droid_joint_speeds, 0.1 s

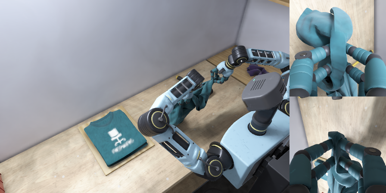R joints 127 65 -96 124 -80 88 57, 435 -207 1220, 40 9 -91, -91 -4 -41, 1, tips 18 -11 129, 19 7 128, -19 7 128, -19 -9 129. L joints 133 31 -104 113 -76 77 64, 443 52 1211, 41 -5 -91, 88 -26 40, 1, tips 18 11 129, 19 -6 128, -19 -8 128, -19 10 129. Torso joints 766. Base. Camera -153 632 2049, 61 -37 -71, -56 -83 -5

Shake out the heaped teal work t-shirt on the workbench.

[0.16, -0.32, 0.15, -0.25, -0.06, 0.19, 0.21, 1.00, 0.000, 0.000, 0.000, 0.000, 0.000, 0.000, 0.000, 0.000, 0.000, 0.000, 0.000, 0.000, 0.21, 0.20, 0.09, -0.05, -0.02, 0.16, 0.17, 1.00, 0.000, 0.000, 0.000, 0.000, 0.000, 0.000, 0.000, 0.000, 0.000, 0.000, 0.000, 0.000, 0.000, 0.000, 0.000, 0.00]
